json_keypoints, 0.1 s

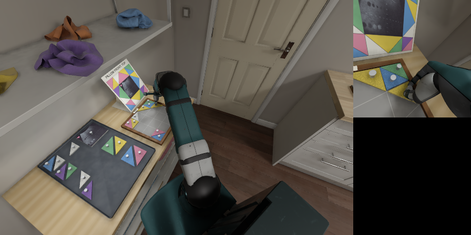R 722 -176 39, -3 18 -98, 86 -49 -12, 3, tips 16 33 124, 16 58 125, 6 44 71. Base. Camera 4 129 769, 54 -37 -76, -56 -83 0
{"arm": {"points": [726.5, -197.8, 157.1, 712.6, -170.4, 40.5, 732.3, -181.5, 37.8], "thumb": [15.9, 33.2, 123.9], "index": [16.0, 58.0, 125.2], "middle": [6.3, 44.1, 70.6]}, "base": [0.0, 0.0, 0.000]}

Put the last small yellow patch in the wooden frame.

{"arm": {"points": [728.5, -198.0, 157.0, 716.2, -171.3, 40.2, 733.4, -181.2, 37.9], "thumb": [15.5, 35.5, 124.1], "index": [15.9, 57.6, 124.6], "middle": [6.2, 43.9, 71.1]}}
